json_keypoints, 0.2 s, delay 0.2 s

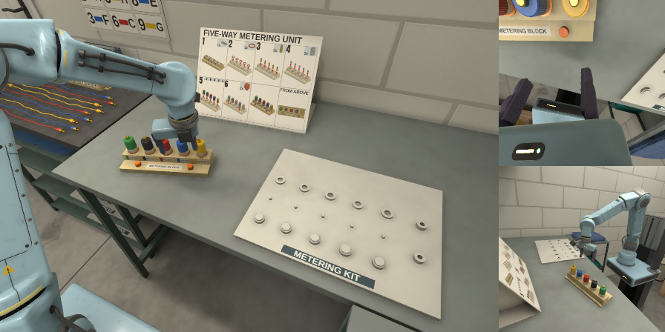R 548 75 134, 13 7 -99, 50 -87 0, 72. Base. Camera 118 -313 599, 63 33 -70, 42 -91 -5
{"arm": {"points": [532.7, 65.9, 252.2, 525.6, 114.6, 133.5, 571.3, 34.7, 133.7]}, "base": [0.0, 0.0, 0.000]}

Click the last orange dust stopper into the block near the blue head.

{"arm": {"points": [463.7, 79.8, 263.3, 443.9, 121.0, 143.2, 489.8, 41.2, 143.5]}, "base": [0.0, 0.1, 0.000]}
